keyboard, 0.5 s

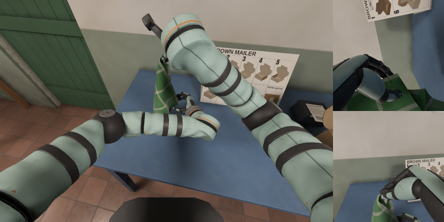R -6 231 409, -54 71 45, 64 0 77, 0, tips 12 37 105, 17 43 106, 3 40 105. L 43 443 407, -69 54 48, -35 33 -88, 29, tips 13 -18 104, 18 -60 105, 4 -60 105. Base. Head 0 46. Camera 607, 0 77 63, 100 0 0

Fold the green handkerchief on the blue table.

L> x16 thumb 0 -5 0 index 0 7 0 middle 0 9 0
